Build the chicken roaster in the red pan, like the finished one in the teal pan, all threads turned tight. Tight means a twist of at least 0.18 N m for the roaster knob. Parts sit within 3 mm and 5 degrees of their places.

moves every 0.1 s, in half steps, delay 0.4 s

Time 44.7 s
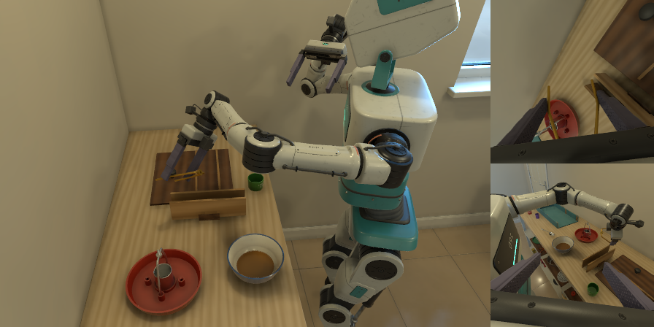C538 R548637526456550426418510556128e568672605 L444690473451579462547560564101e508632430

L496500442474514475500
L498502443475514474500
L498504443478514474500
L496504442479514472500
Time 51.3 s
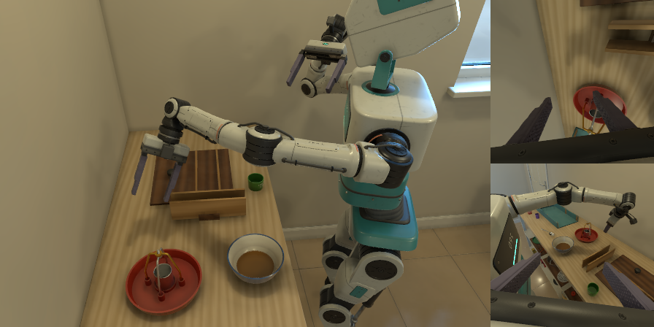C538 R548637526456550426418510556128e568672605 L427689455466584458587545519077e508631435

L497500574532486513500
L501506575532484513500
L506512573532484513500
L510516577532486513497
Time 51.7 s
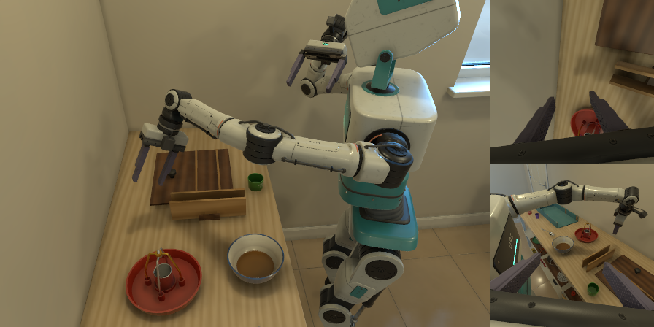C538 R548637526456550426418510556128e568672605 L424686468458588475579548538066e508630436

L517522576532486513500
L523526576532486513500
L525530575533486512500
L525532575536488509500
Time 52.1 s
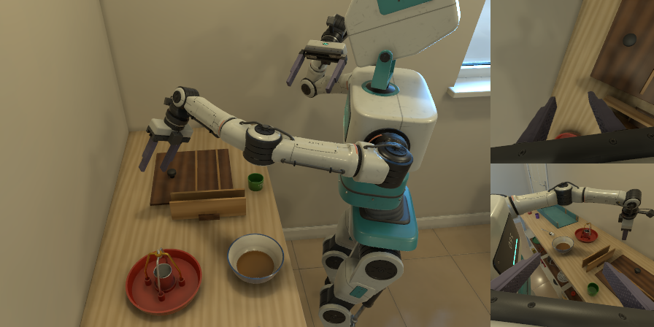C538 R548637526456550426418510556128e568672605 L425687485452587491569544558063e508631437

L522534573537490507500
L522536570537490504500
L524540568537490501500
L521546566534492499500
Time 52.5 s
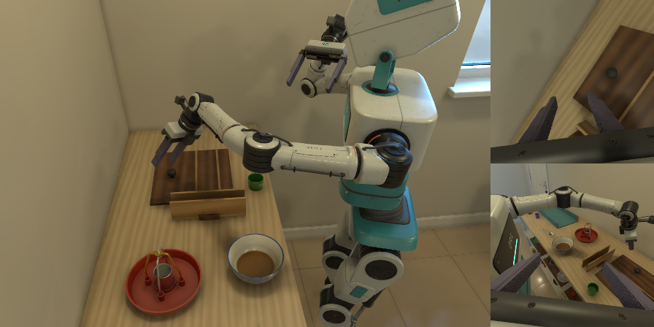C538 R548637526456550426418510556128e568672605 L430693502444583506558533574063e508635435

L510556553528494499500
L500562535521496498500
L494554519513498498500
L493538507506500500500
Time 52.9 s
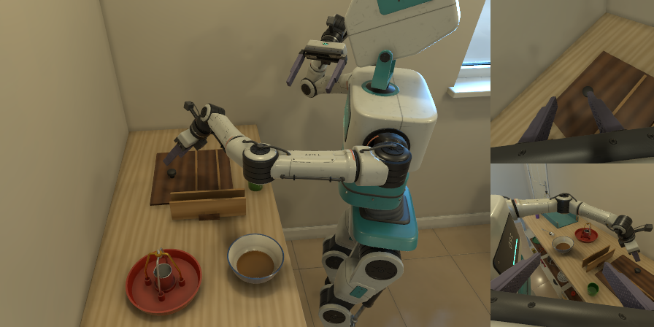C538 R548637526456550426418510556128e568672605 L435702517441577524551513585063e508643434

L497518503
hold
hold
L499500499
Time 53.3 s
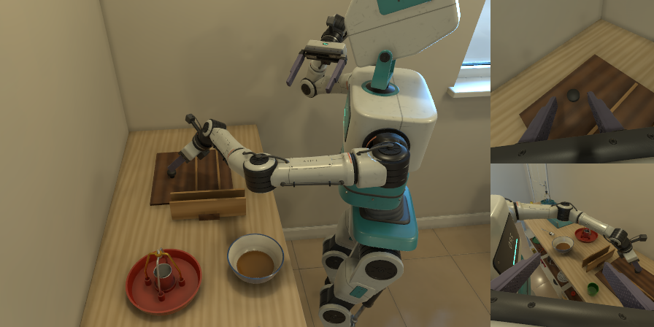C538 R548637526456550426418510556128e568672605 L435713524442575532549500587063e509652436

L499502499
L494510503
L489520506
L479534511
L472544515
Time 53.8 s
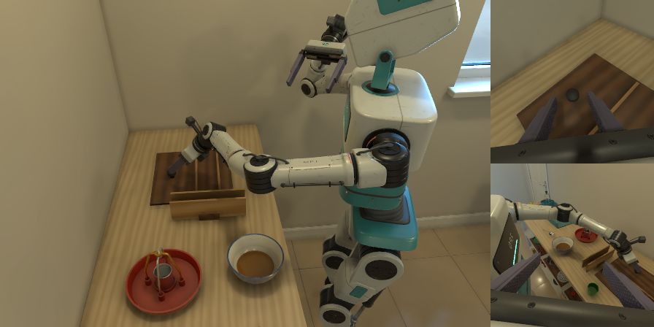C538 R548637526455550426418510556128e568672605 L434715524442574533549500587063e509654436

L472544515
L478536512
L486524509
L492514506
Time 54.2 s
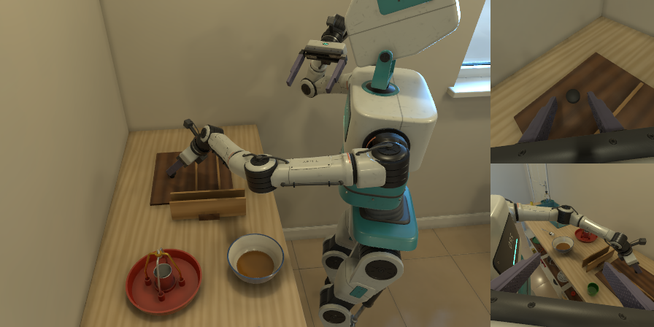C538 R548637526456550426418510556128e568672605 L432719525442574533549500587063e510656440

hold
hold
hold
L499500499500500500460
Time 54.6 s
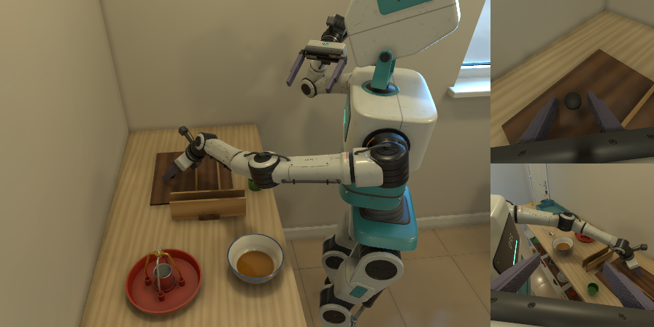C538 R548637527455550426418510556128e568672605 L427727528442575533549500587063e513660449

L499500499500500500460
L500500500501500499460
hold
L500500500500500500500
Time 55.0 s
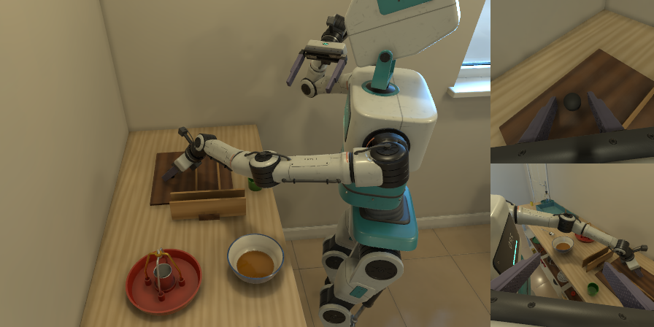C538 R548637526455550426418510556128e568672605 L426728529442574533549500587063e513661450

L500500500500500500460
L500500500500500500490
L500500500500500500490
L500500500500500500490
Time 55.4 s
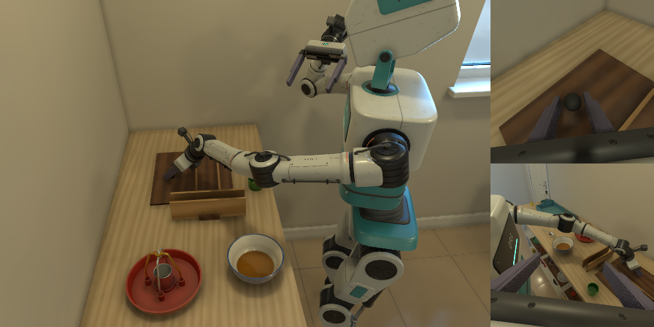C538 R548637526456550426418510556128e568672605 L426728528442575533549499587036e513661450

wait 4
L500488500
L500474500
L500456500
L500442500
L500428500500498500500
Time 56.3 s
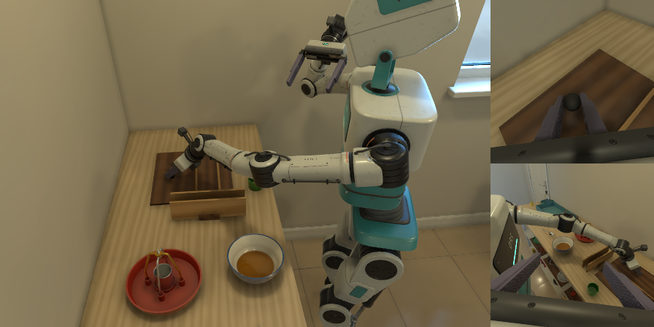C538 R548637526456550426418510556128e568672605 L426728528442575533549500587033e513661450

L500420497500496500500
L501418479500490500500e486448476
L500424453500484500500
L499440425500476500500
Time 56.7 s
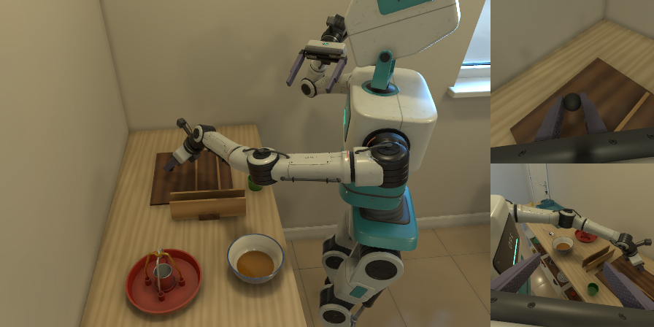C538 R548637526456550426418510556128e568672605 L426717528442574533549500587033e511656448

L498458405499468499500
L500470394499462499500
L502476390500462500500
L503480385500462500500
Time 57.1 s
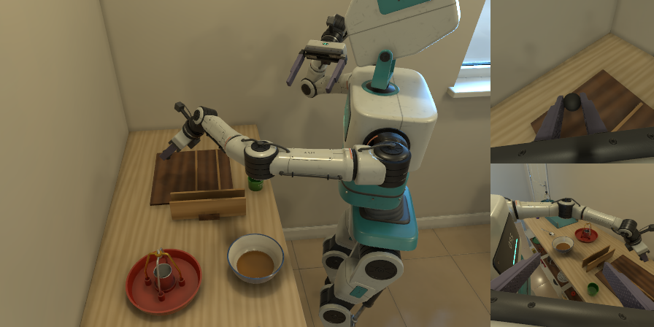C538 R548637527456550425418510556128e568673605 L426700522439574528541500591033e509646441

L506480382499460499500
L510480384499460499500
L511482385499462499500
L513482383499462499500
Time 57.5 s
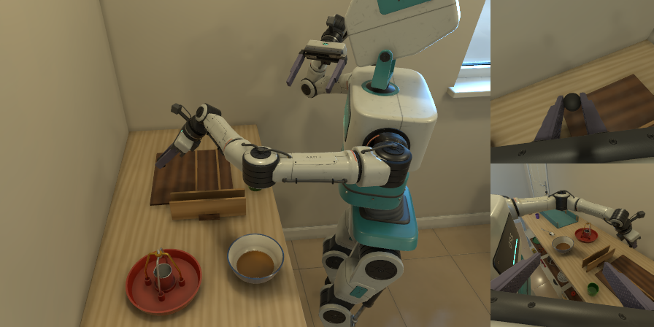C538 R548637527456550425418510556128e568673605 L426693498434574510514499599033e507641427

L514482385499462499500
L517482385500462500500e514482453
L518480386500462500500
L518480386499462499500
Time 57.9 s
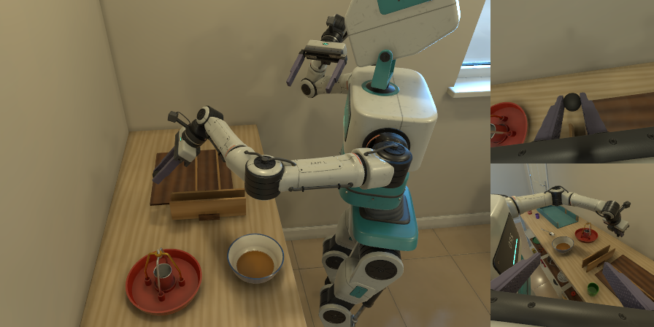C538 R548637526456550425418510556128e568673605 L428689473434574491486500599033e509639415

L520482387499462499500
L522486392499464499500
L522488394500466500500
L519490397500466500500
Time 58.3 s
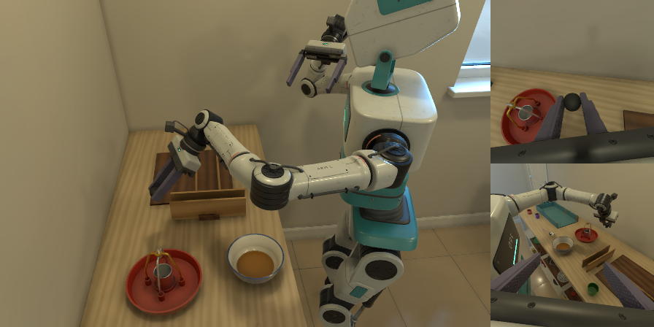C538 R548637526456550426418510556128e568673605 L432684448439574473458499591033e512635403

L519496403499466499500
L517514420499470499500
L512532440500474500500
L507538466500484500500
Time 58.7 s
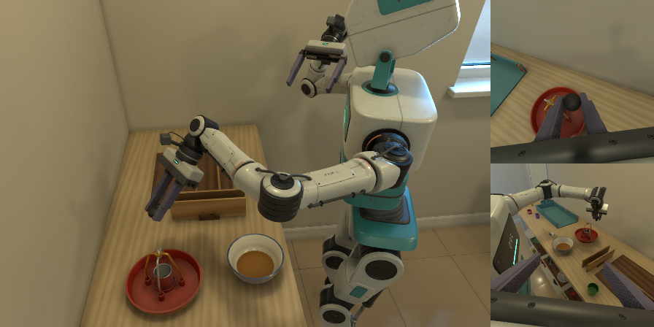C538 R548637526456550426418510556128e568672605 L437681424449574457436499577033e516635394

L502534489500492500500
L501520501
L500506503
hold
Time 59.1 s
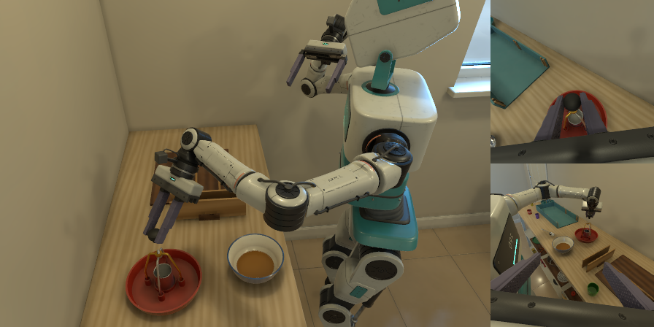C538 R548637526456550426418510556128e568672605 L440685408459575448421500561033e519636389

hold
L500504500
L500510503497500500500
L500514503
L500516503
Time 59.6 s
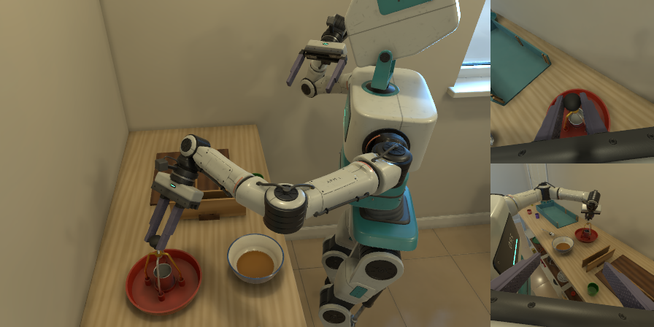C538 R548637526456550426418510556128e568672605 L440689408460575447420500560033e519638389

L500516500
L500516500
L500512500
L500506500
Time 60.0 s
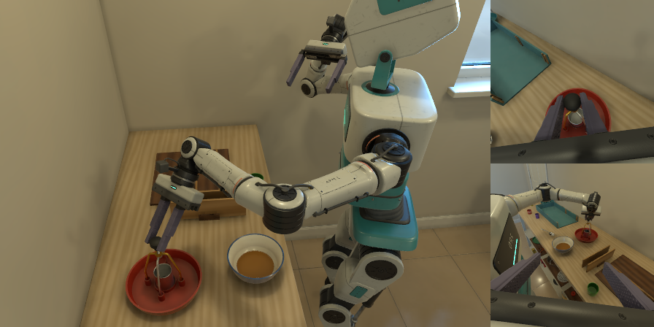C538 R548637527456550426418510556128e568672605 L440691408460574446420501560033e518639390

L500502500
hold
hold
L500502500500500500521
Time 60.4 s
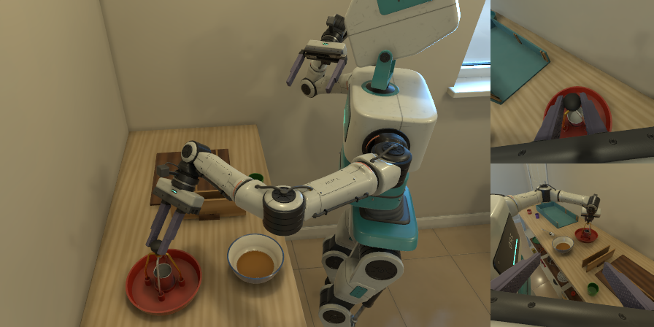C538 R548637526456550426418510556128e568672605 L440694408460574446420501560033e518641390

hold
hold
hold
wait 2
L500498500501500499500
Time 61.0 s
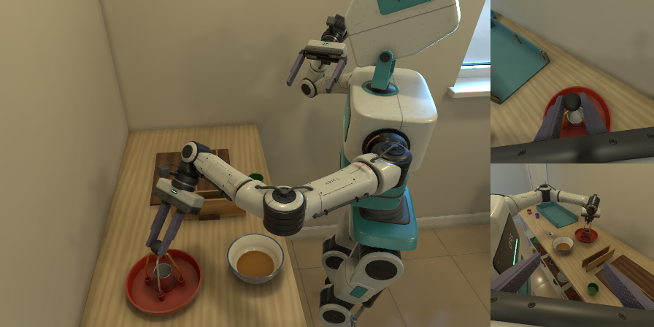C538 R548637526455550426418510556128e568672605 L440695408460574446420500560043e518641390

L500500500507500496500
L500500500514500491500
L501500501521500484500
L503500503526500481500e504484496
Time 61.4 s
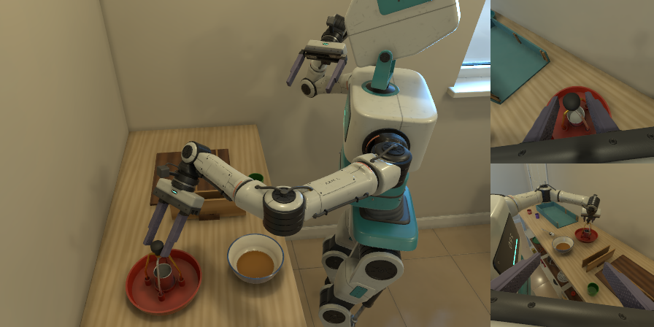C538 R548637526456550426418510556128e568672605 L440695408460574446420500560054e518641390

L502500504526500481500
L503498503526500481500
L502498504529500481500
L502500504529500481500
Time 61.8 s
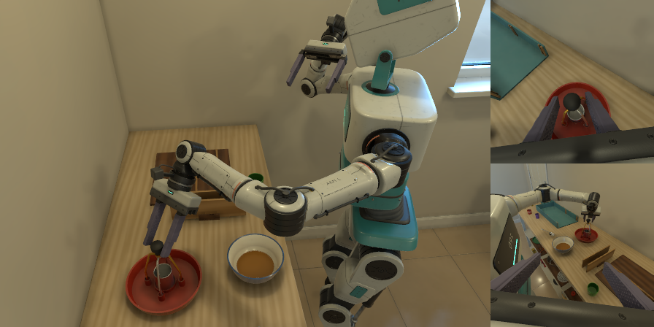C538 R548637526456550426418510556128e568672605 L440695408466582453420501560054e519640389

L502500504526500481500
L501498501526500481500
L501498501526500481500
L501500501523500484500
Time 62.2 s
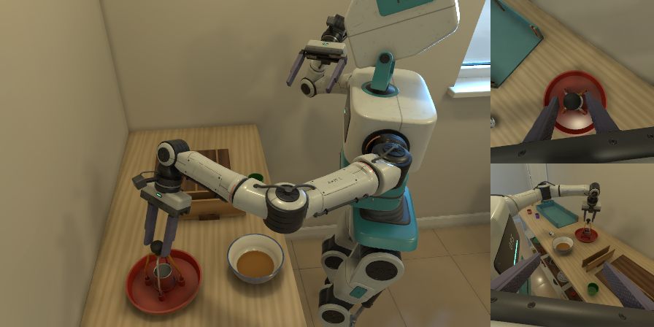C538 R548637527456550426418510556128e568672605 L441694409479594472420500560054e519638389

L501500501517500488500
L500498500508500494500
L500498500
L500500500500500500500
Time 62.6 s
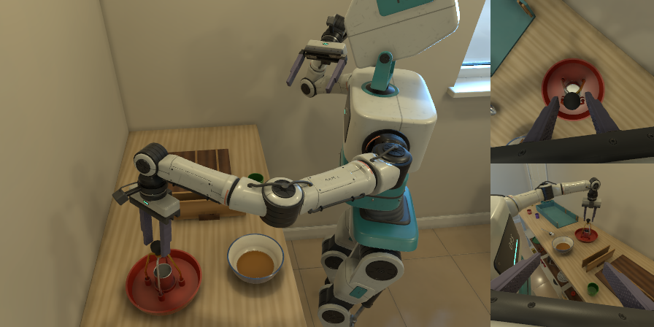C538 R548637526455550426418510556128e568672605 L441694410494599492420500560054e516638394

hold
hold
L500500500500456500490
L500500500500412500500
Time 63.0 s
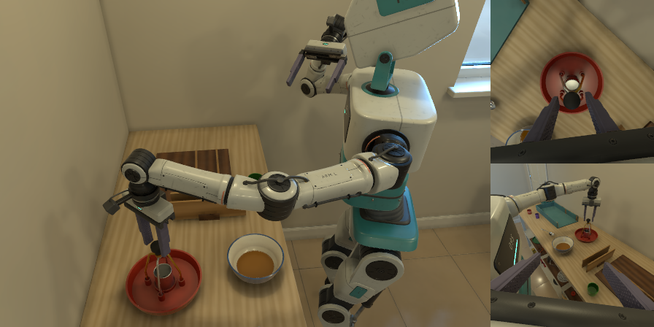C538 R548637526455550426418510556128e568672605 L441694410500600500420500560054e514637397

L501500499500394500500
L501500499500394500500
L499500499500394500500
L500500500499402499500
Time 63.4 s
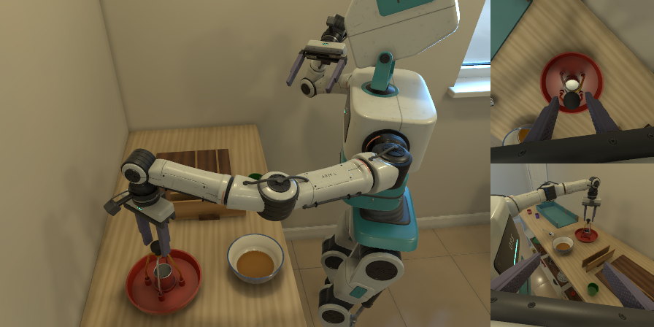C538 R548637526456550426418510556128e568672605 L441694410500600500413500549054e514637398

L500500500499438499500
L500500500500478500500
hold
L500500500500502500460
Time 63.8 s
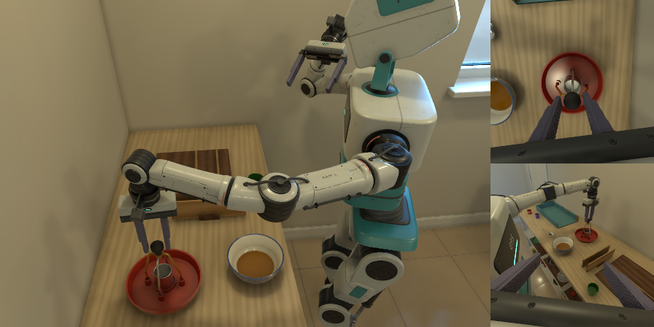C538 R548637526456550426418510556128e568672605 L441694410500600500404500472044e515638397

L500500500500502500460
L500500500500500500460
hold
hold
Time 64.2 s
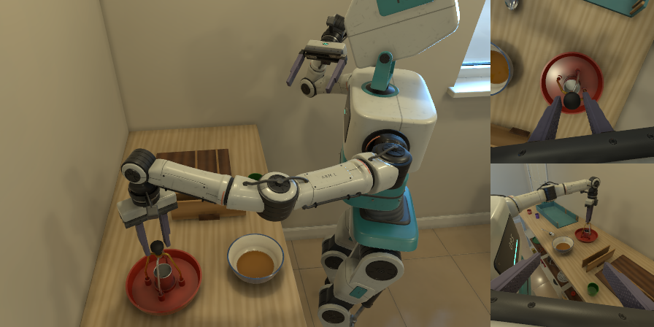C538 R548637526456550426418510556128e568672605 L441694410500600500415500447044e514638398

L500500500500500500490
L500500500500508500490
L500500500500544500490
L500500500500584500500
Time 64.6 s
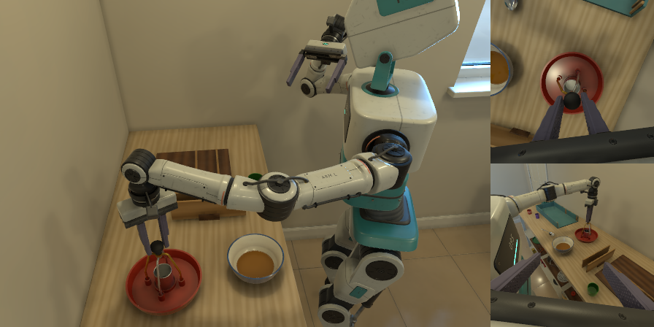C538 R548637526456550426418510556128e568672605 L441694410500600500415500447033e514638398

L500502500500604500500
L500502500500606500500
L500502500500606500500
L500502500500606500500
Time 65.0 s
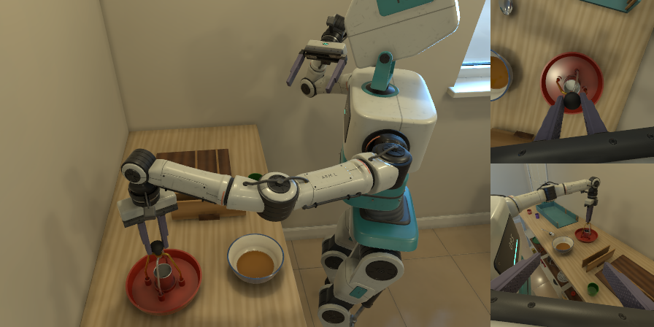C538 R548637526456550426418510556128e568672605 L441694410500600500409500459033e514638398

L500502500500606500500
L500504500500608500500
L500504500499608499500
L500504500497606500500
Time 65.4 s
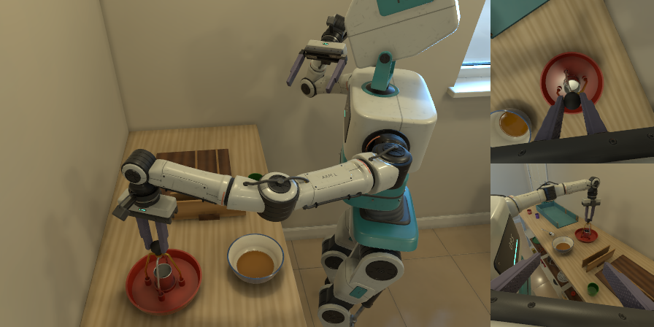C538 R548637526455550426418510556128e568672605 L441694410500600500407500536033e514638397

L500504500499606501500
L500504497500606500500
L499504499500606500500
L499504499499608501500
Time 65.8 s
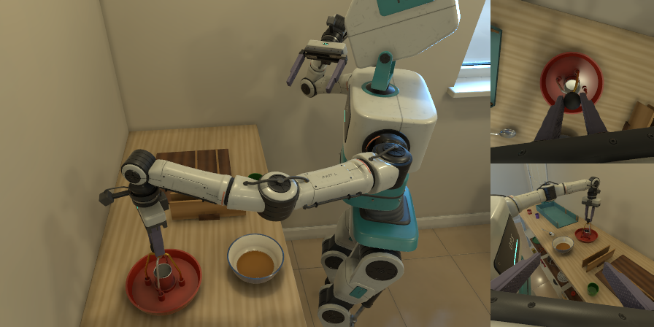C538 R548637526455550426418510556128e568672605 L441694410500600501461500592033e514637398

L499504499499608501500
L499504499499606501500
L497504500500606500500
L497504500500606500500
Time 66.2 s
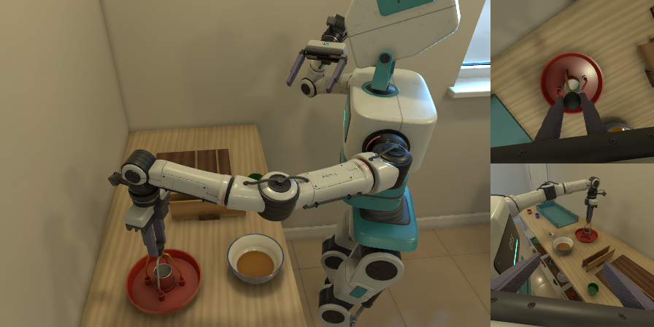C538 R548637527456550426418510556128e568672605 L441694410500600501539499592033e514637397

L499504499499606501500
L499504499501608501500
L499504499501608501500
L497504500500606500500
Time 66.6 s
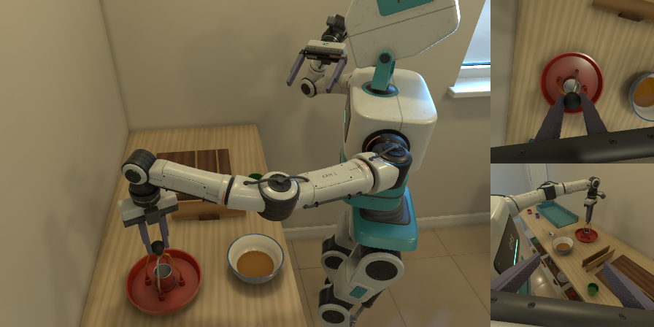C538 R548637527455550426418510556128e568672605 L441694410501600500593499536033e514637398

L497504500500606500500
L497504500501606501500
L499504499501606501500
L499504499501600501500
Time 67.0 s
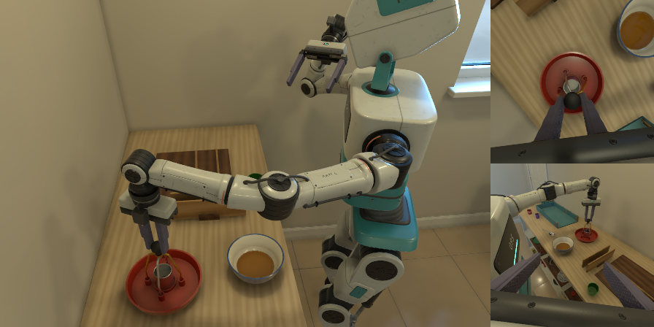C538 R548637527455550426418510556128e568672605 L441694410500600500590500457033e515637397

L497504500501562501500
L497504500500522500500
hold
hold
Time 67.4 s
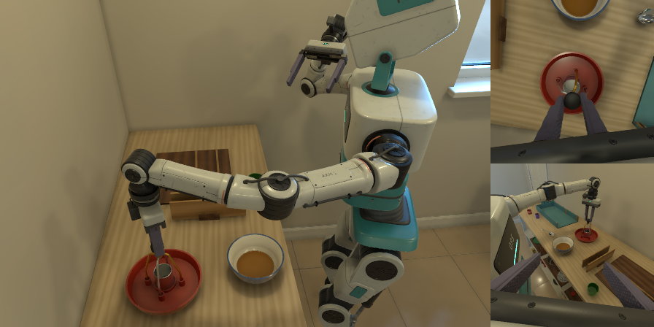C538 R548637527455550426418510556128e568672605 L441694410500600500533499405033e514637398

L500502500501500501511
hold
hold
hold
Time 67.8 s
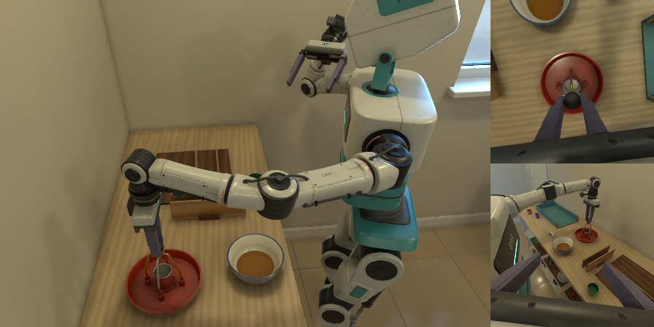C538 R548637527456550426418510556128e568672605 L441694410500600499505499400033e514637398

hold
hold
L500500500500492500500
L500500500500454500500
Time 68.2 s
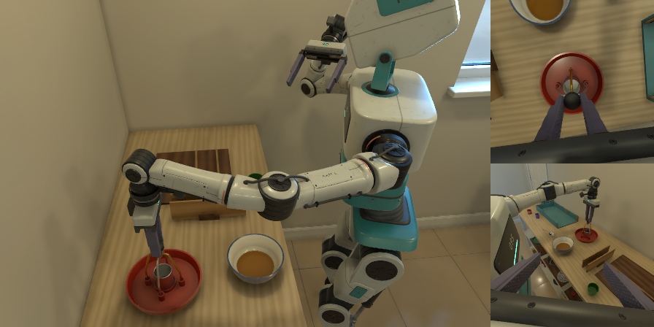C538 R548637526456550426418510556128e568672605 L441694410500600499505499400033e515637397

L500500500500416500500
L500500500500398500500
L500500500500394500500
L499500501500394500500
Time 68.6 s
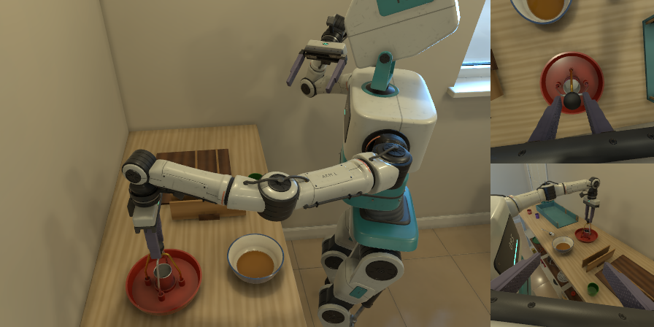C538 R548637526456550426418510556128e568672605 L441695410500600500507500400044e515637397

L500500500500394500500
L500500500500392500500
L500500500500392500500
L500500500500394500500
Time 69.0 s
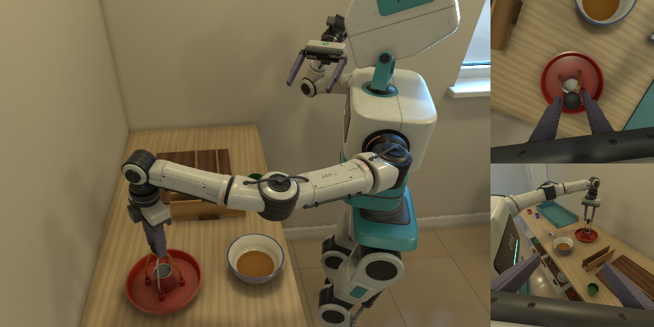C538 R548637526456550426418510556128e568672605 L441695410500600500570500429044e515637397

L500500500500394500500
L500498500500394500500
L500498500499394501500
L500500500499394501500
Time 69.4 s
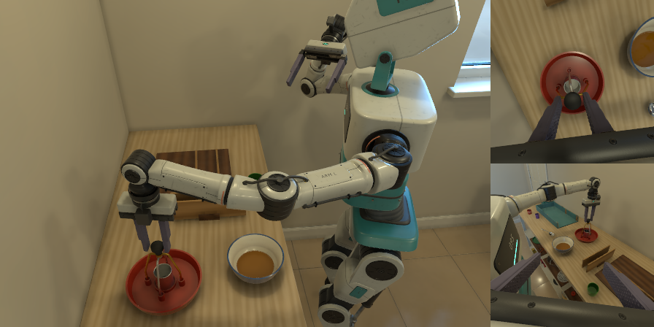C538 R548637526456550426418510556128e568672605 L441695410501600500600499501044e514637398

L500500500500392500500e503492497
L500500500500392500500
L499500499500394500500
L500502500500394500500
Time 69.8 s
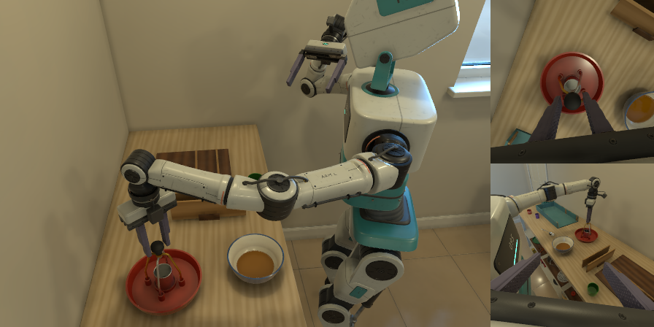C538 R548637526456550426418510556128e568672605 L441694410500600500569500572044e514638398

L500500500500394500500
L500500500500394500500
L500500500500394500500
L500500500500394500500
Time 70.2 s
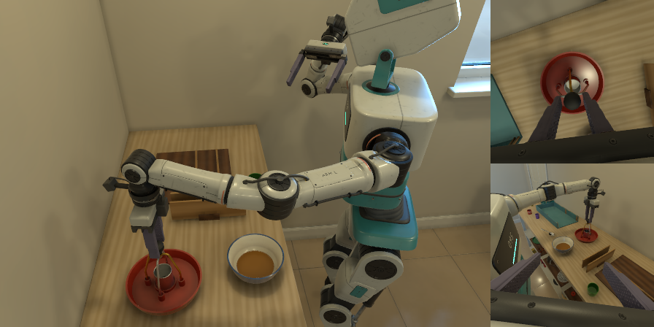C538 R548637527455550426418510556128e568673605 L441694410500600500495500600044e514637398

L500500500500394500500
L500500500499392499500
L500500500499392499500
L500500500500394500500
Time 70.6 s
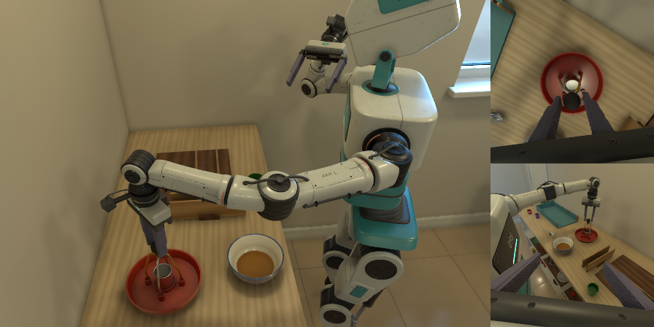C538 R548637526456550426418510556128e568673605 L441694410500600500425500566044e514637397

L501500499500402500500
L500500500500438500500
L501500501500478500500
hold
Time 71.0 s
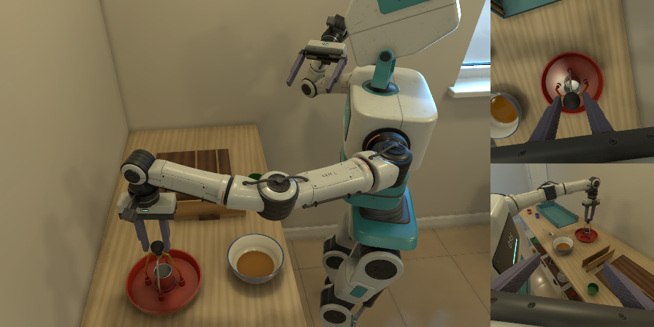C538 R548637526456550426418510556128e568673605 L441694410500600500400500492044e514637398

L500500500500500500460
L500500500500500500460
L500498500500500500460
L500498500500502500466
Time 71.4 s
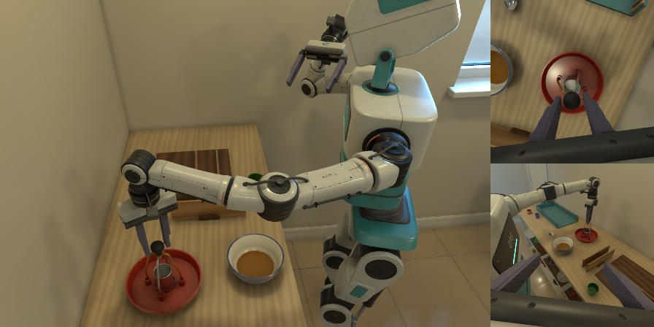C538 R548637527456550426418510556128e568673605 L441694410500600500415500447044e514638397

L500498500500508500500
L500500500500544500500
L500500500500584500500
L500500500500604500500
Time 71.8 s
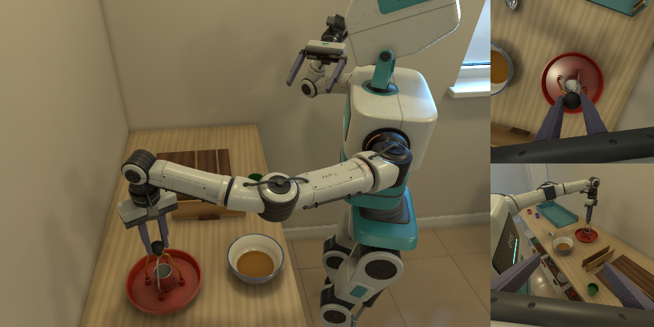C538 R548637527456550426418510556128e568673605 L441694410500600500415500447033e515638397

L500500500500606500500
L500500500500606500500
L500502500500606500500
L500502500500608500500
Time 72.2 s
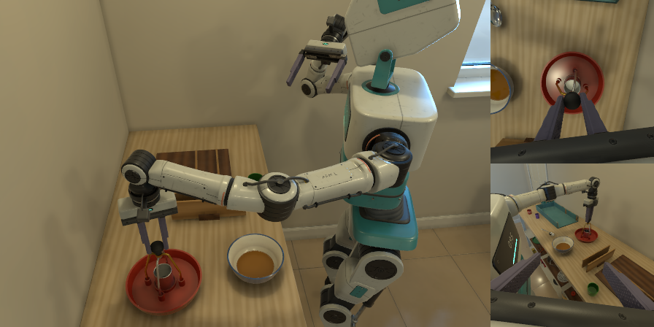C538 R548637527456550426418510556128e568673605 L441694410500600500403500477033e514637397

L500502500500608500500
L500502500500606500500
L500502500500606500500
L499502499500606500500
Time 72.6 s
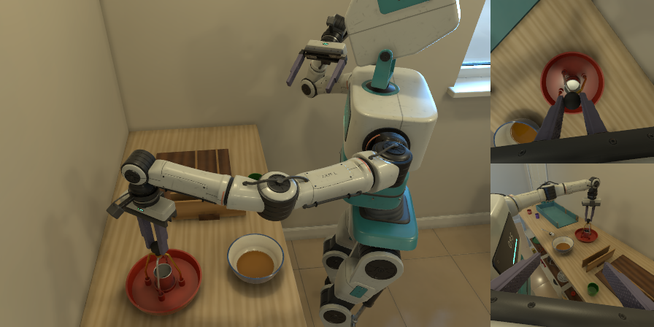C538 R548637526456550426418510556128e568673605 L441694410500600500416500554033e514637398

L499502499500606500500
L500502500500608500500
L500502500501608501500
L499502501501606501500
